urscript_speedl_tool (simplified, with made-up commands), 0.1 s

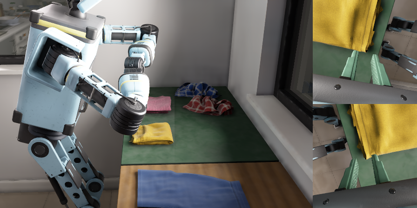R -95 619 1322, -1 99 13, 100 1 4, 28. L -98 620 1448, 1 99 -13, -100 0 -5, 26. Base. Camera 1533, 0 38 93, 100 0 0

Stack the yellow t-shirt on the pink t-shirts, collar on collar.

right: speedl(in_tool([0.002, 0.086, -0.016, 0.00, 0.00, 0.00]), a=5)
right: rq_move(191)
left: speedl(in_tool([0.004, -0.087, -0.021, 0.02, 0.03, 0.00]), a=5)
left: rq_move(184)
set_base([0.000, 0.000, 0.00])
